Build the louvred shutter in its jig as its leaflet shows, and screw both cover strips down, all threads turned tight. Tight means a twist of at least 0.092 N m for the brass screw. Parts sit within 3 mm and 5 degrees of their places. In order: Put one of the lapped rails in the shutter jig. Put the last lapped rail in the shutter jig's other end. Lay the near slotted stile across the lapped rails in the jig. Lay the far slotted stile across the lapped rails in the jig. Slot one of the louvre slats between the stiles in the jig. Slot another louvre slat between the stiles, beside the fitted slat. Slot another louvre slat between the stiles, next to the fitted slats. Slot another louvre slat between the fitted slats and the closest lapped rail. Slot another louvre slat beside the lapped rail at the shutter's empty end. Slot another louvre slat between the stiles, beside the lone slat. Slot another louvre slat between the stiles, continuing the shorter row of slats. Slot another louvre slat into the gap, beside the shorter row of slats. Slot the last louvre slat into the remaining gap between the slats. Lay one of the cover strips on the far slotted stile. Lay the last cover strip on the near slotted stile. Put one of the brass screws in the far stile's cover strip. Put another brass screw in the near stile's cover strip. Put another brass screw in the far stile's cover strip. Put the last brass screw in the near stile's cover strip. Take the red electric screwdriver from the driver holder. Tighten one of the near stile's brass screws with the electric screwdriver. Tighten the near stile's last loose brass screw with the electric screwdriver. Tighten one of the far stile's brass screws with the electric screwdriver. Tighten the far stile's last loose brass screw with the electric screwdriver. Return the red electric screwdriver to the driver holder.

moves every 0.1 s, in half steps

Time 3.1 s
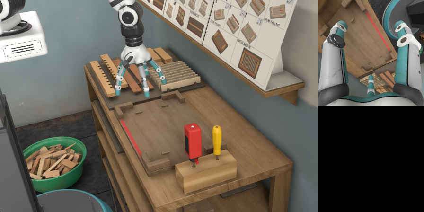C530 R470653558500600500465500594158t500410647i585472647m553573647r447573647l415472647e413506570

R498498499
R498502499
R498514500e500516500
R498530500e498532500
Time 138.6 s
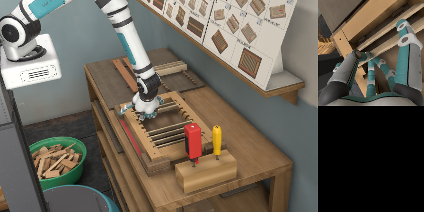C530 R469705592484584553529555422003t500491645i589471645m506508645r495508646l410470645e439559569

R499502502
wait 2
R498498500t500520486m490484487r511483486
Rt500507496m496494496r504494496
Rt500499500m500501500r500501500
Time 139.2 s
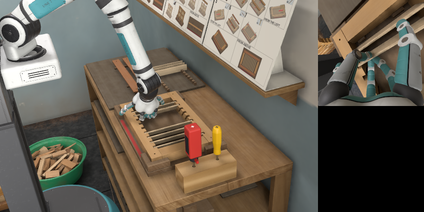C530 R469705592484584553529555422004t500491645i589471645m506508646r494508646l410470645e439560569

hold
Rt500500499m500500499r500500499
Rt500500499m500500499r500500499
Rt500499499m500500499r499501499
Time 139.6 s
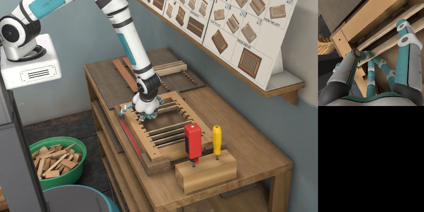C530 R469705592484584553529555422008t500489646i589471645m508510646r493510646l410470645e439560569

hold
R498496499
R501488494
R505472486
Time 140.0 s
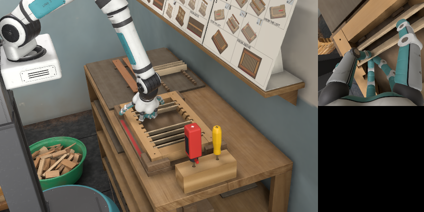C530 R469704591484584553529555422010t500488645i589471645m508510645r492511646l410470645e439559569

R510442479
R509420488498500499500t500499501i511496494m501501501r500501501l489497494
R511432540491500498500t500498501i515495491r499501501l485496491
R513462600487498497500i518494488l482495488
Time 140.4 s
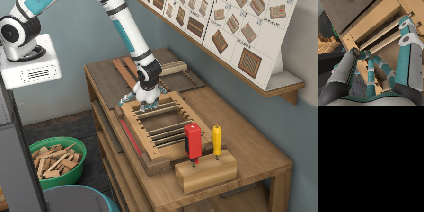C530 R471691592485585550529552420011t500487645i597469641m508511646r492512646l403468641e433549572

R514484630485498495500t500498501i512496491l488496491
R515492634484500493500i510497492m500501500l491497492
R512494633484500493500i506498495l494498495
R512494631484500493500
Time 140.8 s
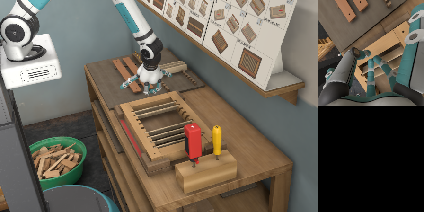C530 R475689619488591539532541415013t500485646i611464631m508512646r492512646l390464631e431544592

R512496631486500493500i502499498
R512496633486500493500
R512496633484500493500
R514494630484500493500
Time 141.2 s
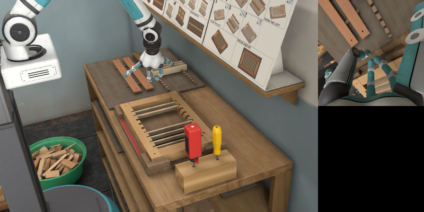C530 R478689648492596528533529410013t500485646i612463629m508512646r492512646l388464630e428545611

R514494630486500493500
R514496630486500495500
R512498631486502495500
R513502626486502493500
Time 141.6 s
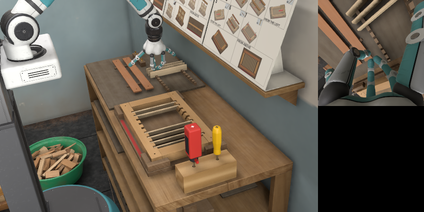C530 R481689676495598517534517408013t500485646i613463629m508512646r492512646l388464630e425552627

R511522610488500493500
R508542586491500496500
R503546549495500497500
R502536518
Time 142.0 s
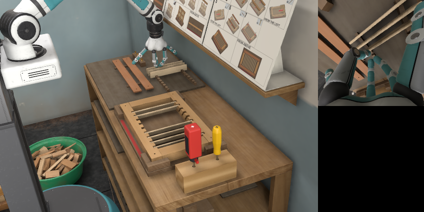C530 R483696694498600509535509407013t500485646i613463629m508512646r492512646l388464630e426565640

R500516500
R499504496
R500498498500500500500
R500498498
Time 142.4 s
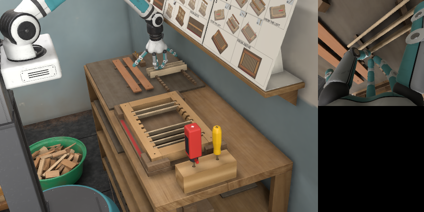C530 R483699695499600509535509407013t500485646i613463629m508512646r492512646l388464630e426567641

hold
hold
hold
R499496496
R499496494
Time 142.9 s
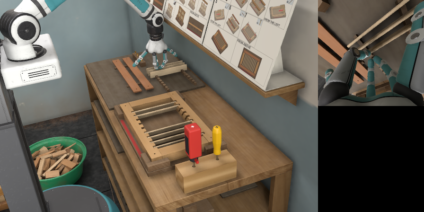C530 R483699695499600509535509407013t500485646i613463629m508512646r492512646l388464630e426567641

hold
hold
hold
R500506498
R500516498
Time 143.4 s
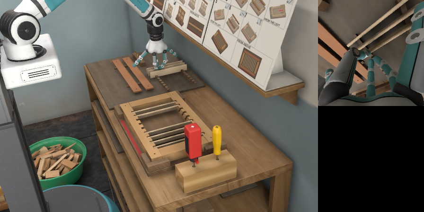C530 R483699695499600509535509407013t500485646i613463629m508512646r492512646l388464630e426567641

R500526498
R500528500
R498522499
R498512499
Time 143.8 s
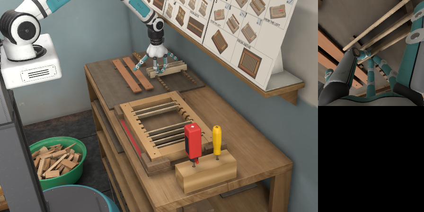C530 R483705695499600509535508407013t500485646i613463629m508512646r492512646l388464630e428571642

R498504499
R500500498
hold
hold
Rt500503500m499498500r502498500
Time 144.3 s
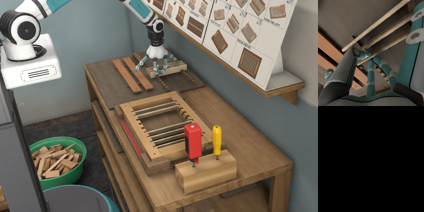C530 R483706695499600509535509407013t500485646i613463629m508512646r492512646l388464630e428572642

Rt500504500m498497500r503496500
Rt500505500
Rt500505500m497496500r503496500
Rt500499500m497496500r500499500
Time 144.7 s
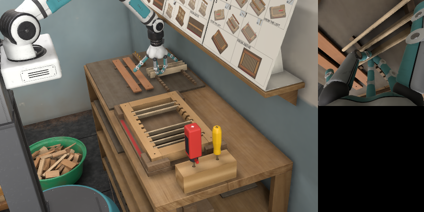C530 R483706695499600509535509407007t500489647i613463629m507510647r493509648l388464630e428572642

Rt500505497m497496498r503495497
Rt500517489i496501504m491488491r510487490l503501503
Rt500527480i494502505m486482482r515480482l506502505
R498490499t500529477i494502505m485480480r517478479
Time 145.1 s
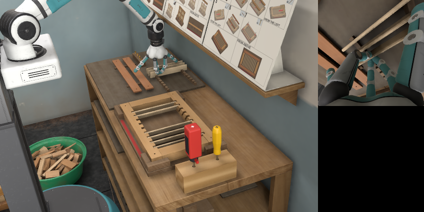C530 R483706695499600509535509407003t500491646i609465633m506508646r494508646l391465633e428572642

R498478499t500528478i494502505m485480481r516478480l506502505
R499458494t500527479i494502505l506502505
R498434490i494502505l506502505
R498428466504500501500i494502504l506502504
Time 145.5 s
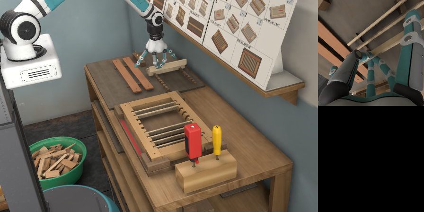C530 R483695694499600509535509407003t500491646i602467638m506508646r494508646l398467638e426566640

R494444423509500502500i494502504l505501503
R493468389511500504500i494502504l503501502
R491484375514500505500i494502504l505501503
R492496370514500507500
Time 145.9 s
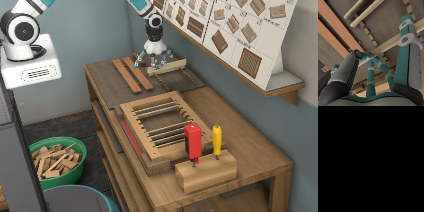C530 R481690671496598518534518408003t500491646i595469643m506508646r494508646l403468642e426552627

R492498368514500505500
R492498368514500505500
R490496369514500505500
R490498369514500505500
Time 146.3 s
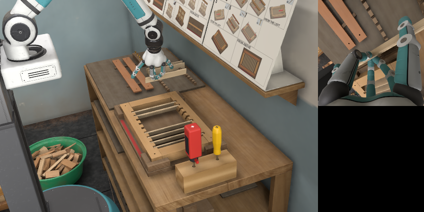C530 R480689644493596528533529410003t500491645i594469644m506508646r494508646l405469643e429546610

R490498369514500505500
R492498368514498505500
R492498368514498505500m486480483l501501501
R492498370514500505500
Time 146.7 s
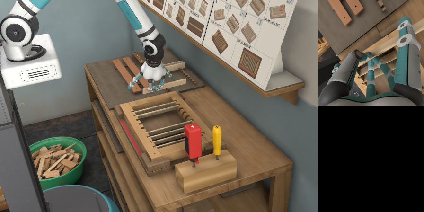C530 R478689616490592538532540414003t500491645i594469644m506508646r494508646l406469643e431545593

R490498371514500505500
R490498371514500505500l499500499
R492498370513500503500
R490506379513500503500
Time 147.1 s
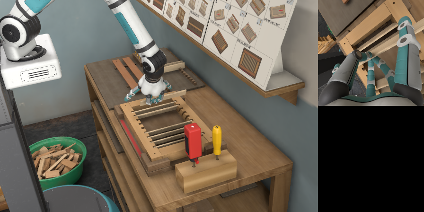C530 R477689589487587548531550419003t500491645i593470644m506508646r494508646l406470643e432548574

R485520393512500506500l501500500
R485530427509500504500l503501501
R487532472
R492524502l504501502
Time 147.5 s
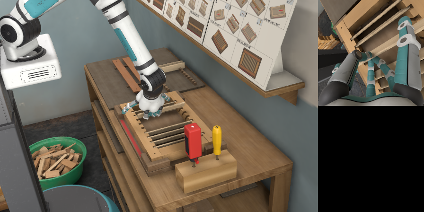C530 R474695577485583553530555422003t500491645i593470644m506508646r494508646l408470644e434555562

R496510507
R497500503500500500500
hold
hold
hold
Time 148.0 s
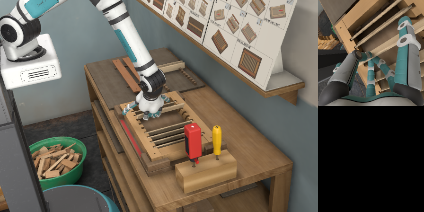C530 R474696577485583553530555422003t500491645i593470644m506508646r494508646l411471645e435556562

hold
R499500504
hold
hold
hold
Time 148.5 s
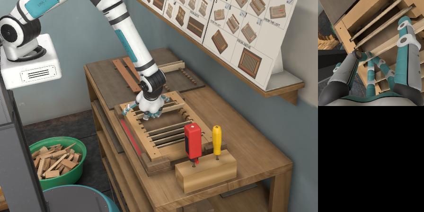C530 R474696578485583553530555422003t500491645i593470644m506508646r494508646l411471645e435556562

R497502503502498501500m486481483r516477479
R495508505503498503500
R496514509503498503500
R494516512
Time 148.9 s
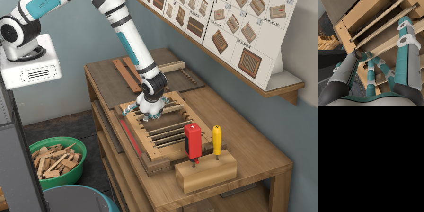C530 R473698579483582554530557423003t500491645i593470644m506508646r494508646l411471645e436558562

R493520514
R491522516
R491520516
R493518514
